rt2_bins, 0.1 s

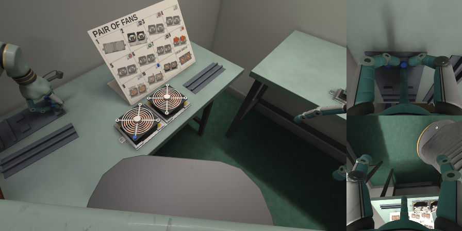R 297 -355 195, 0 0 -100, -24 97 0, 142, tips 0 -82 147, 71 41 147, -71 41 147. L 469 530 15, 0 -1 -100, -16 -99 1, 21, tips 0 18 132, 16 -9 133, -16 -9 132. Base. Camera 97 6 543, 57 5 -82, 8 -100 0

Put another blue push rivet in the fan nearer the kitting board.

0 128 128 128 128 128 128 0 128 128 128 128 128 128 128 128 128 128 128 128 128 128 128 219 128 128 128 128 128 128 128 128 128 128 128 128
